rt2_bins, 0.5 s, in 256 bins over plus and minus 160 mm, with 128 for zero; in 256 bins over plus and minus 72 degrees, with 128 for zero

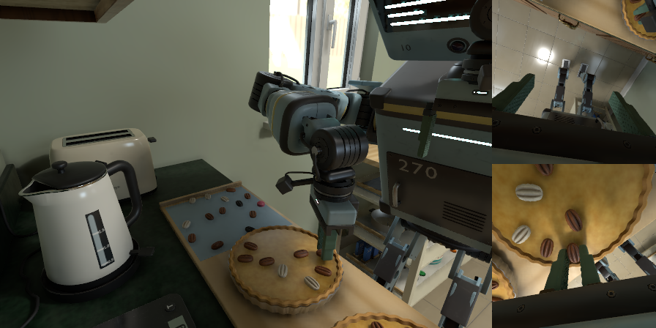R 487 -58 60, -1 -1 -100, -60 -80 1, 17. L 339 82 251, 0 0 -100, 0 -100 0, 110. Base. Camera 875 185 413, -58 -73 -37, -78 63 -1

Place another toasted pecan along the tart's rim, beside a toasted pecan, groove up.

0 128 128 122 128 128 128 255 128 128 128 128 128 128 0 128 128 128
